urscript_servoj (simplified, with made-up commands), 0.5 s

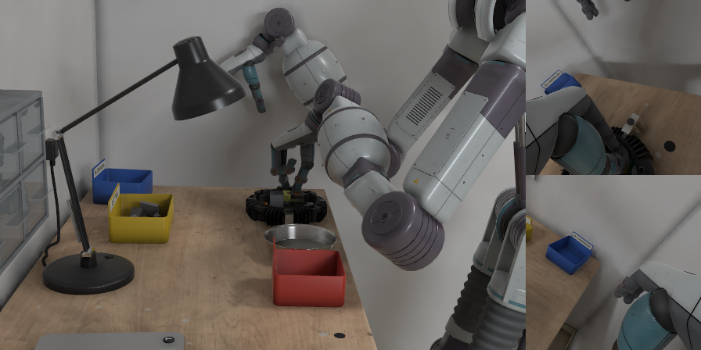R joints 33 11 11 116 17 -107 -9, 645 -321 207, 0 0 -100, 99 10 0, 119, tips 21 -14 152, 30 130 154, 6 130 155. L joints 37 23 -60 125 14 -90 45, 474 -90 63, 0 0 -100, -91 41 -1, 0, tips 21 -45 153, 24 -73 155, 9 -54 86. Torso joints 568. Base. Camera 396 1662 567, 8 -96 -27, -100 -9 3
right: servoj([0.5798, 0.1885, 0.1858, 2.0194, 0.2883, -1.8688, -0.1517])
right: rq_move(0)
right: set_thumb([0.021, -0.014, 0.152])
right: set_index([0.030, 0.130, 0.154])
right: set_middle([0.006, 0.130, 0.155])
left: servoj([0.6526, 0.3983, -1.0416, 2.1819, 0.2453, -1.5709, 0.7858])
left: rq_move(255)
left: set_thumb([0.021, -0.045, 0.153])
left: set_index([0.024, -0.073, 0.155])
left: set_middle([0.009, -0.054, 0.086])
set_torso([0.568])
set_base([0.000, 0.000, 0.0000])

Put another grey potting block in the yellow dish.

right: servoj([0.5793, 0.1884, 0.1852, 2.0168, 0.2877, -1.8673, -0.1519])
left: servoj([0.6618, 0.3953, -1.0292, 2.1929, 0.2701, -1.5846, 0.7792])
left: set_thumb([0.023, -0.064, 0.146])
left: set_index([0.028, -0.050, 0.146])
left: set_middle([0.009, -0.054, 0.080])
